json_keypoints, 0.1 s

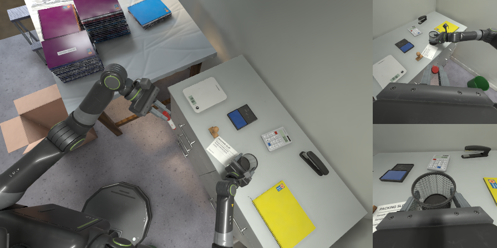R 546 -667 54, 75 -50 -44, -56 -83 0, 79. L 574 -250 305, -10 -77 -63, -99 13 0, 17. Camera 350 -348 887, 34 2 -94, 27 -96 7
{"right": {"points": [456.3, -606.9, 107.6, 573.2, -625.4, 54.3, 518.2, -707.8, 54.3]}, "left": {"points": [586.0, -157.4, 380.1, 556.1, -247.8, 304.9, 592.3, -252.5, 304.9]}}

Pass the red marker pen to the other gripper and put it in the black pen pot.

{"right": {"points": [457.4, -607.0, 114.8, 570.8, -631.0, 61.6, 523.0, -702.6, 61.7]}, "left": {"points": [586.0, -157.3, 380.2, 564.3, -248.9, 305.0, 584.1, -251.4, 305.0]}}
